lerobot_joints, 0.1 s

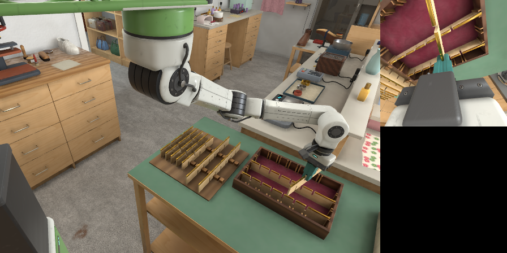R joints -24 56 72 70 -55 -95 -49, 845 -146 962, -7 -1 -100, 15 -99 0, 4. Torso joints 589. Base. Camera 151 -481 1616, 39 71 -59, 89 -45 4
{"j1.pos": -24.0, "j2.pos": 55.6, "j3.pos": 72.3, "j4.pos": 70.4, "j5.pos": -54.9, "j6.pos": -95.2, "j7.pos": -48.7, "grip.pos": 4, "t1.pos": 589.2, "forward.pos": 0.0, "left.pos": 0.0, "turn_left.pos": 0.0}

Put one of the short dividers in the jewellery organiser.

{"j1.pos": -19.3, "j2.pos": 56.1, "j3.pos": 70.3, "j4.pos": 64.5, "j5.pos": -54.8, "j6.pos": -92.8, "j7.pos": -57.0, "grip.pos": 0, "t1.pos": 589.3, "forward.pos": 0.0, "left.pos": -0.1, "turn_left.pos": 0.0}
